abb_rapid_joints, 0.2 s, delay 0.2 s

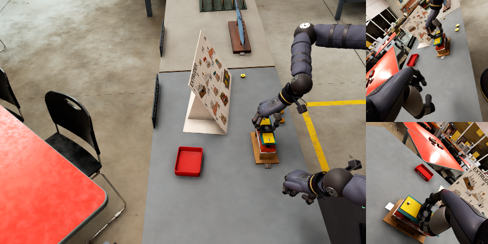R joints 77 25 -92 116 39 -81 80, 476 8 961, 0 0 -100, 97 26 0, 36, tips 15 21 124, 24 72 125, 7 72 125, -10 40 65, -21 39 59. L joints 32 106 -50 134 96 -31 -12, 359 324 1002, 0 0 -100, -76 65 0, 13, tips 18 -27 106, 17 -67 107, 6 -44 74, -10 -40 66, -22 -39 60. Torso joints 740. Base. Camera 488 973 1923, 23 -68 -70, -96 -25 -7
T_ROB_R: MoveAbsJ [76.6,24.5,-92.1,116.0,39.3,-81.0,80.5], vmax, fine, tool0;
T_ROB_R: g_MoveTo 36.0;
T_ROB_R: Set_thumb [15.1,20.5,124.4];
T_ROB_R: Set_index [23.6,71.6,125.2];
T_ROB_R: Set_middle [6.6,71.5,125.5];
T_ROB_R: Set_ring [-10.1,40.4,65.1];
T_ROB_R: Set_little [-21.1,38.8,58.6];
T_ROB_L: MoveAbsJ [31.7,106.4,-50.3,134.4,96.0,-31.4,-12.2], vmax, fine, tool0;
T_ROB_L: g_MoveTo 13.2;
T_ROB_L: Set_thumb [17.5,-27.0,106.3];
T_ROB_L: Set_index [17.3,-66.8,107.4];
T_ROB_L: Set_middle [6.2,-43.6,74.4];
T_ROB_L: Set_ring [-10.0,-40.2,66.5];
T_ROB_L: Set_little [-21.6,-39.1,59.7];
Set_torso [740.5];
Set_base [0.0,0.0,0.0];

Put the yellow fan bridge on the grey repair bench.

T_ROB_R: MoveAbsJ [81.1,29.2,-88.9,119.4,45.6,-81.8,77.5], vmax, fine, tool0;
T_ROB_R: g_MoveTo 20.2;
T_ROB_R: Set_thumb [17.1,41.1,119.5];
T_ROB_R: Set_index [22.5,60.6,123.2];
T_ROB_R: Set_middle [5.4,60.5,122.4];
T_ROB_R: Set_ring [-10.0,40.3,60.8];
T_ROB_R: Set_little [-20.0,39.8,54.4];
T_ROB_L: MoveAbsJ [31.7,106.3,-50.1,134.5,95.6,-31.5,-11.7], vmax, fine, tool0;
T_ROB_L: g_MoveTo 13.4;
T_ROB_L: Set_thumb [17.6,-26.8,106.3];
T_ROB_L: Set_index [17.8,-66.8,107.5];
T_ROB_L: Set_middle [5.9,-43.9,74.3];
T_ROB_L: Set_ring [-10.2,-40.6,66.1];
T_ROB_L: Set_little [-21.4,-39.1,59.8];
Set_base [-0.1,0.0,0.0];
